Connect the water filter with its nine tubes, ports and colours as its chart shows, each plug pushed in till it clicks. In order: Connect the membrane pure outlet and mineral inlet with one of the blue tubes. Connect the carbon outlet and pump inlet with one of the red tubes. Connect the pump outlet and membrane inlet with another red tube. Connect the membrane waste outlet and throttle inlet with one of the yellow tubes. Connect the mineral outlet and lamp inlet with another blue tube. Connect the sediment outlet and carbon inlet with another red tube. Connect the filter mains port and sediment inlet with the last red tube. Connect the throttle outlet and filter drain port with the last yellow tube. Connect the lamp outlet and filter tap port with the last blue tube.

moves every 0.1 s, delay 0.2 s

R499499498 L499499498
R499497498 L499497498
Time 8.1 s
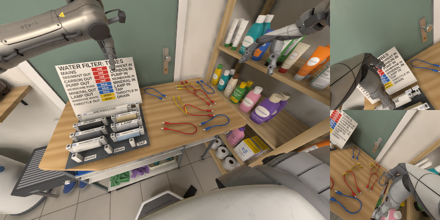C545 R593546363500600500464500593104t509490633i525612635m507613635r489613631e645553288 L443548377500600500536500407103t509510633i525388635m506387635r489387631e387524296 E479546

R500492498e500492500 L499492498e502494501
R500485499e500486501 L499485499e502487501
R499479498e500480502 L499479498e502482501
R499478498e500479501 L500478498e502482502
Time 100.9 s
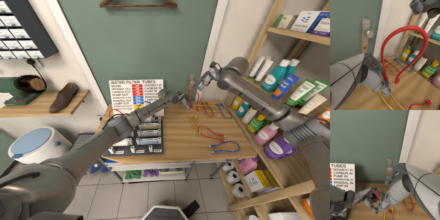C543 R552587400448585511521501598020t516526622i517576624m507547579r489544569e623576301 L549631404569566471464497407001t518462622i520438623m507452568r489454560e447596326 E503543

Lt503474488
Lt503474488
Lt503474488
Lt503474488
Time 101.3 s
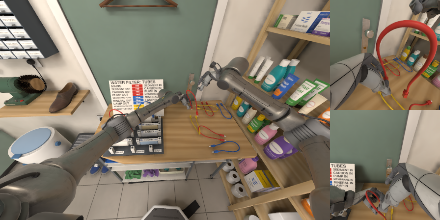C543 R552587400448585511521501598020t516525622i517576624m507547580r489543571e623576301 L549631404569566471464497407001t518462622i520438623m507452568r489453560e447596326 E503543

Lt503474488
R499497499 Lt503474488i505525484
R504492498 Lt503474488
R512490500501499500500 L498497498t503474488
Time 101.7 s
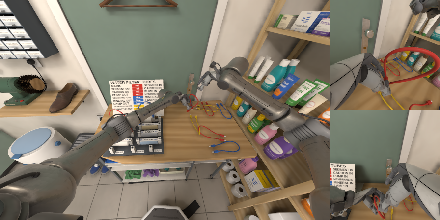C543 R552587400448585511521501598020t516525622i517576624m507547580r489543571e623576301 L549631404569566471464497407001t518462622i519438623m507452568r489453560e447596326 E503543

R529497509501496502500 L497493499501499504500t503474488
R544509517500493503500 L495487500501498508500t503474488
R550521522500492504500 L492479502502496513500t503474488
R545531521501491505500 L489472503502494518500t503474488
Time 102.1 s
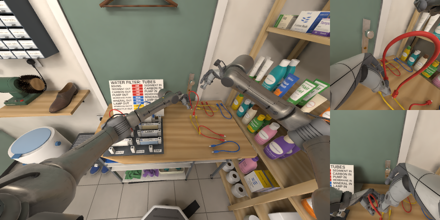C543 R558585402447584510519500598020t516525622i517576624m507547580r489543571e626574300 L548630404568568472465497406001t518462622i519438623m507452568r489453560e446596326 E503543

R532544516501491506500 L488468504503493520500t503474488
R518555510502491506500 L488468503504493520500t503474488e506467515
R506560505502491506500 L489471503504494518500t503474488
R499561502502492505500 L490475503503494516500t503474488
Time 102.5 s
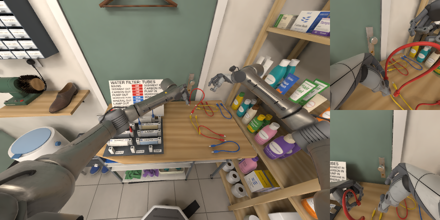C543 R576598410440580502505501600020t516525622i517576624m507547580r489543571e626576298 L543621406552583479474493404001t518462622i519439623m507452568r489453560e445588330 E503543

R495558500502493505500 L493482501502496512500t503474488
R494552499502494504500 L496487500502497508500t503473488
R495537498501496503500 L497493499t503473488
R496524498500498502500 Lt503473488
